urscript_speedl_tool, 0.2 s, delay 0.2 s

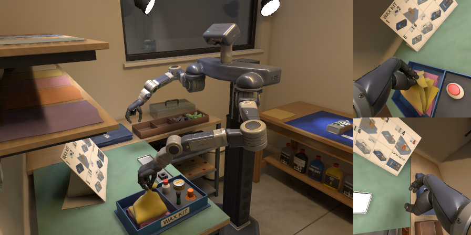R -278 561 1453, 0 100 -5, -99 -1 -16, 39, tips 15 20 124, 23 74 126, 6 74 125, -9 41 66, -21 39 59. L -139 648 893, -3 100 0, 100 3 -9, 0, tips 14 -40 125, 27 -48 125, 6 -52 126, -10 -43 56, -22 -42 51. Base. Camera 1576, -1 35 94, 100 3 0

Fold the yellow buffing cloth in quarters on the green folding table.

speedl(in_tool([0.042, -0.018, -0.003, -0.04, 0.27, 0.12]), a=5) # right
rq_move(159) # right
set_thumb([0.002, -0.027, 0.003]) # right
set_index([0.000, 0.021, 0.003]) # right
set_middle([0.000, 0.012, 0.008]) # right
set_ring([-0.005, -0.001, 0.003]) # right
set_little([0.000, -0.005, 0.005]) # right
speedl(in_tool([-0.017, -0.018, -0.137, 0.00, 0.00, 0.00]), a=5) # left
rq_move(255) # left
set_thumb([0.000, 0.000, 0.000]) # left
set_index([0.000, 0.000, 0.000]) # left
set_middle([0.000, 0.000, 0.000]) # left
set_ring([0.000, 0.000, 0.000]) # left
set_little([0.000, 0.000, 0.000]) # left
set_base([0.000, 0.000, 0.00])
